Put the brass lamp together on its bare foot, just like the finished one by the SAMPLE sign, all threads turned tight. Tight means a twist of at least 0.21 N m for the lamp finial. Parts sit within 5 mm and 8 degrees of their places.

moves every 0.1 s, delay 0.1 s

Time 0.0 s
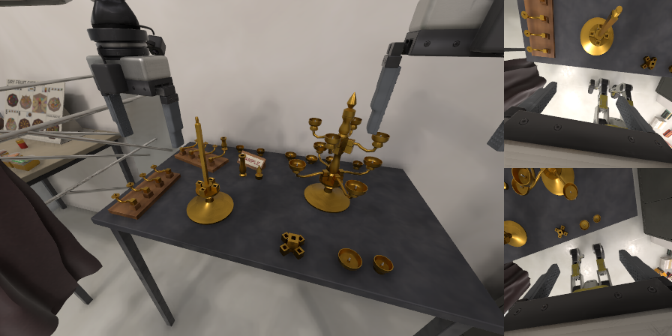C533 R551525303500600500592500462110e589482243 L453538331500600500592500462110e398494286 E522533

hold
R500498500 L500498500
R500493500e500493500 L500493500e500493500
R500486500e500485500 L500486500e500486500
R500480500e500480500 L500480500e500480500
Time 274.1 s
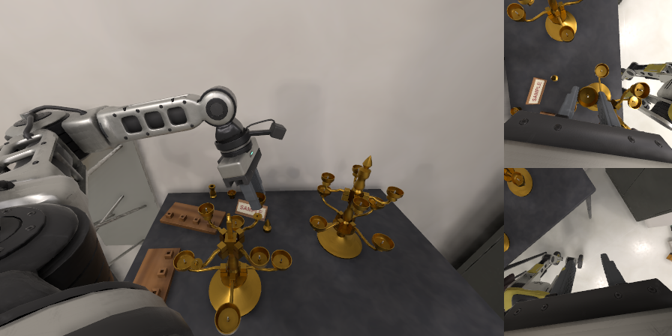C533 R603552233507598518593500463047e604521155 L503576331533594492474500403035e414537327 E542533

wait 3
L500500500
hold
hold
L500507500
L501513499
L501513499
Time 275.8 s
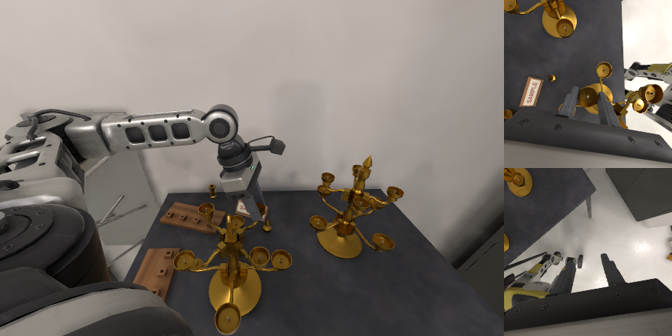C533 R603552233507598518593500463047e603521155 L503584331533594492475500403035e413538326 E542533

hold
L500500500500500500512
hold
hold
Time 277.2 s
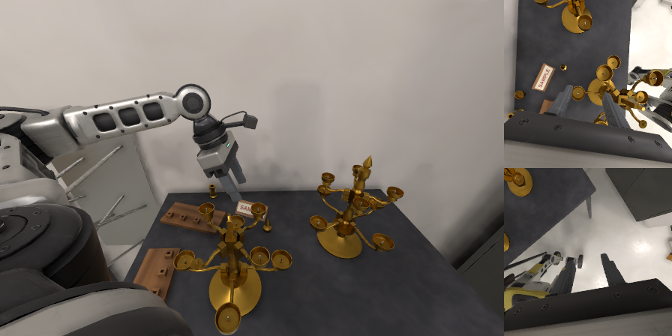C533 R603552233507598518593500463047e604521155 L491577342538593495489500401056e405535318 E542533

L491529543500484496500
L492530543501483495500
L492531542501483495500
L492531542501482496500
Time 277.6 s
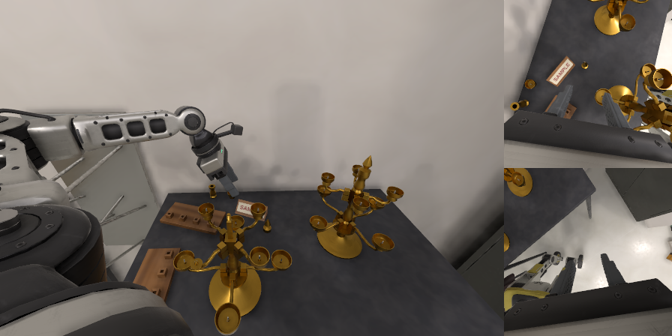C533 R603552233507598518593500463047e604521155 L487589361544590505513500401056e403535317 E542533

L493530543502482496500
L493530543502483495500
L493530543502483495500
L493530543503483496500
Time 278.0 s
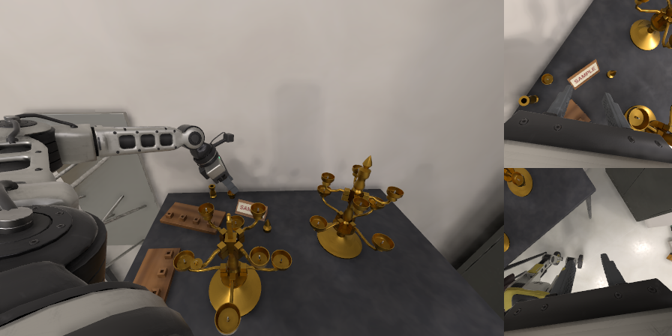C533 R603552233507598518593500463047e603521155 L483603379546587518538499408056e406537320 E542533

L493531542503485497500
L493530540502487497500e519510516
L493529538502488497500
L495524534503490498500
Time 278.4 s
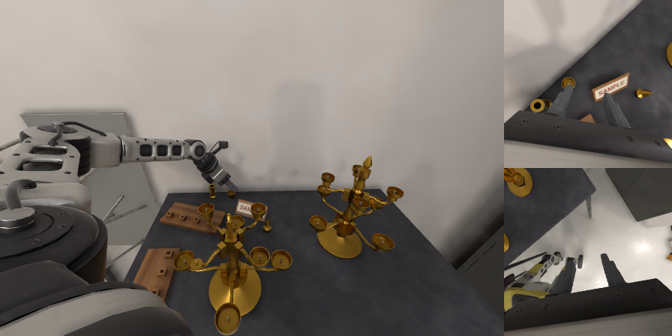C533 R603552233507598518593500463047e604521155 L480616397545584531557499418056e413542326 E542533

L496523525502493499500
L497519518501496499500
L498516512
L500509506
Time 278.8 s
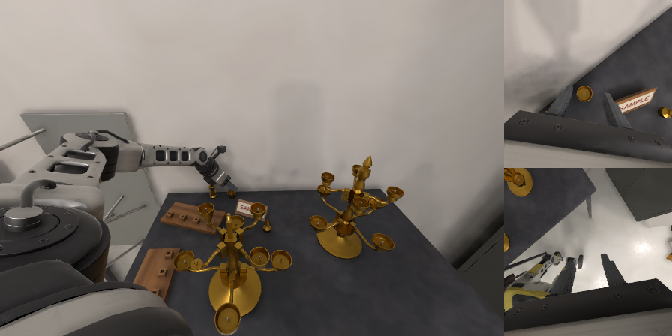C533 R603552233507598518593500463047e603521155 L477625408544582537564500423056e421548331 E542533

hold
hold
hold
hold
hold
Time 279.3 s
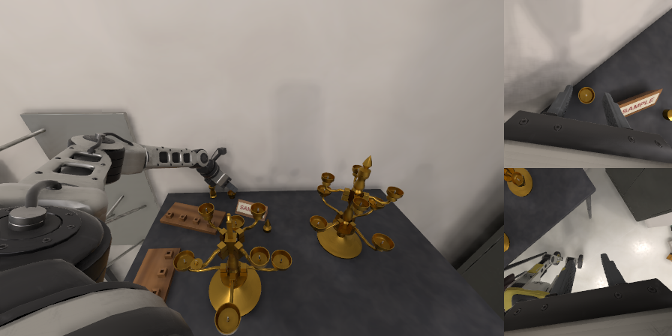C533 R603552233507598518593500463047e603521155 L478627409544582537564500423056e423549331 E542533

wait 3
L502508502500499500500
L504516503
L504520501
L501518500
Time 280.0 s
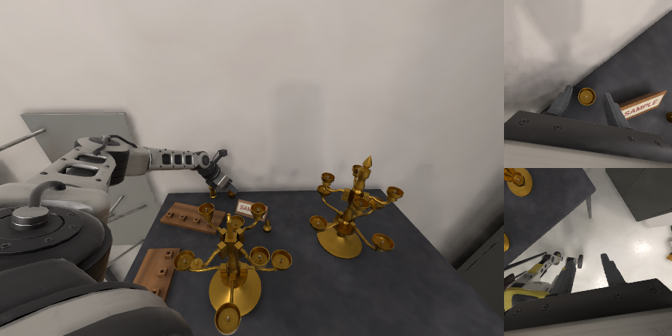C533 R603552233507598518593500463047e604521155 L479630409543582537565500424056e425551332 E542533

L500514500
L500510500
L500505500
L499502500
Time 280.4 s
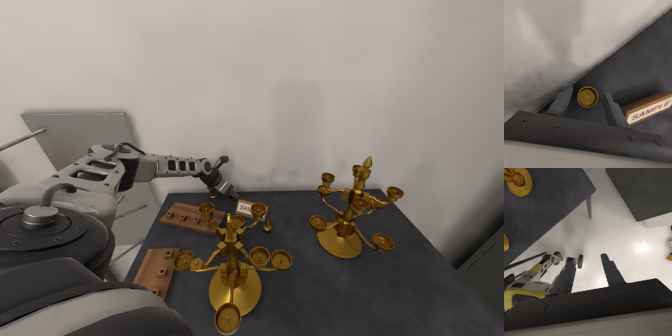C533 R603552233507598518593500463047e603521155 L479636409544582537565500424056e428555333 E542533

L500501500
hold
hold
L500500500500500500487
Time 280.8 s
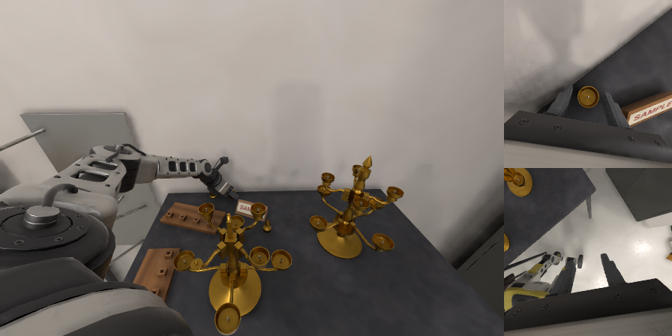C533 R603552233507598518593500463047e603521155 L479637409543582537565500424056e428555333 E542533

hold
hold
hold
L500500499500500500460
L500500499500500500460
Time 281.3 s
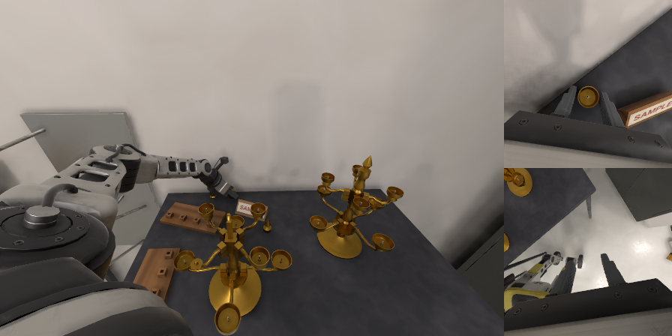C533 R603552233507598518593500463047e603521155 L479637409543582537565500424043e428555333 E542533

L500500500500500500490
L500500501500500500490
L500499501500500500490
L500494500
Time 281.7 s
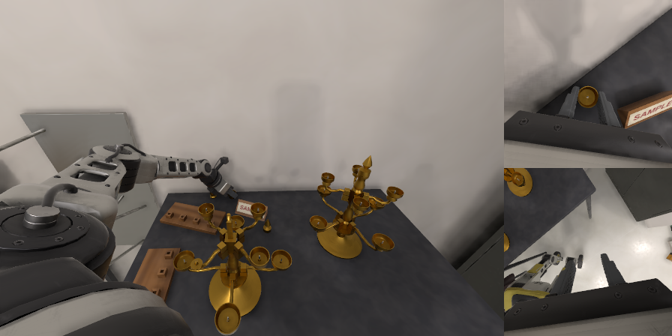C533 R603552233507598518593500463047e603521155 L479637409543582537565500424034e428555333 E542533

L500488499
L499481500
L500477500
L500485500
